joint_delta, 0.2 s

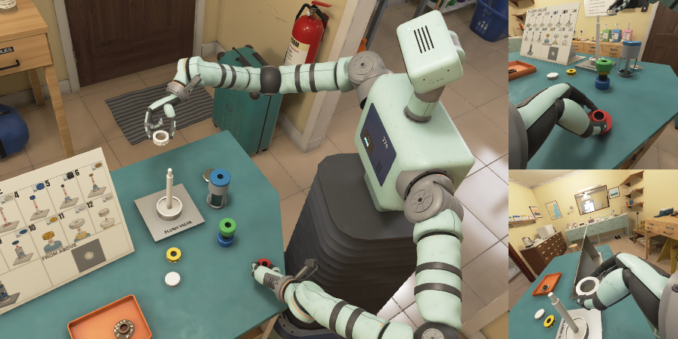R joints 57 34 -18 75 95 -65 58, 647 -97 224, -4 87 -50, 100 4 0, 23, tips 13 15 104, 13 63 106, 5 38 52. L joints 41 83 -70 118 126 -11 2, 386 197 28, -21 -68 -71, -96 29 0, 11, tips 13 -23 104, 13 -56 105, 6 -37 59. Torso joints 282. Base. Camera 667 738 1105, -21 -61 -76, -98 16 15

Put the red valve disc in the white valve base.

R500500500499500500499485t501509499i501492499m500500500 L532501532483543420524489t500493498i501508498m500500498 B500500500
